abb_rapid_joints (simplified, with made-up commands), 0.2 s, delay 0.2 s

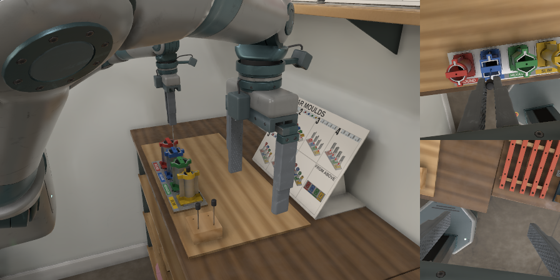R joints -15 132 28 117 -50 79 -142, 455 -361 342, 0 0 -100, 0 -100 0, 128. L joints 102 53 -85 118 102 -100 61, 520 275 230, 2 1 -100, -8 -100 -2, 13. Torso joints 670. Base. Camera 187 -776 638, 38 83 -41, 91 -42 -2
T_ROB_R: MoveAbsJ [-14.6,131.7,27.7,116.5,-50.4,79.1,-141.6], v10, fine, tool0;
T_ROB_R: g_MoveTo 128.0;
T_ROB_L: MoveAbsJ [101.7,52.9,-84.5,117.7,101.6,-99.8,61.1], v10, fine, tool0;
T_ROB_L: g_MoveTo 12.5;
Set_torso [669.9];
Set_base [0.0,0.0,0.0];

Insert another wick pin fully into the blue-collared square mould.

T_ROB_L: MoveAbsJ [100.5,53.1,-85.0,118.3,100.3,-98.8,61.3], v30, fine, tool0;
T_ROB_L: g_MoveTo 8.3;
Set_base [0.1,-0.2,0.0];
